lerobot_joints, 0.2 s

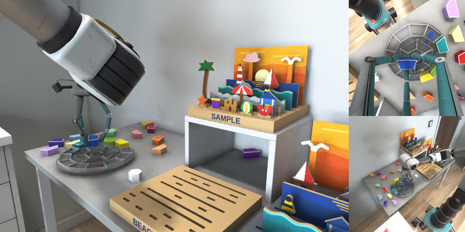R joints 50 1 -79 98 51 -103 54, 423 166 85, -1 0 -100, 83 56 -1, 38, tips 0 -25 199, 21 10 199, -25 14 200. Torso joints 496. Base. Camera 110 -581 346, 65 72 -24, 74 -67 -2
{"j1.pos": 49.8, "j2.pos": 1.3, "j3.pos": -79.1, "j4.pos": 97.8, "j5.pos": 50.6, "j6.pos": -102.8, "j7.pos": 53.6, "grip.pos": 22, "thumb_x.pos": 0.0, "thumb_y.pos": -25.1, "thumb_z.pos": 198.6, "index_x.pos": 20.9, "index_y.pos": 10.3, "index_z.pos": 198.6, "middle_x.pos": -24.8, "middle_y.pos": 13.9, "middle_z.pos": 199.7, "t1.pos": 496.0, "forward.pos": 0.0, "left.pos": 0.0, "turn_left.pos": 0.0}

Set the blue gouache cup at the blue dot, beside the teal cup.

{"j1.pos": 48.1, "j2.pos": -9.1, "j3.pos": -79.9, "j4.pos": 88.5, "j5.pos": 47.1, "j6.pos": -102.3, "j7.pos": 73.7, "grip.pos": 14, "thumb_x.pos": 0.0, "thumb_y.pos": -23.1, "thumb_z.pos": 198.5, "index_x.pos": 15.8, "index_y.pos": 9.4, "index_z.pos": 197.6, "middle_x.pos": -16.1, "middle_y.pos": 9.6, "middle_z.pos": 197.5, "t1.pos": 496.2, "forward.pos": 0.0, "left.pos": -0.1, "turn_left.pos": 0.0}
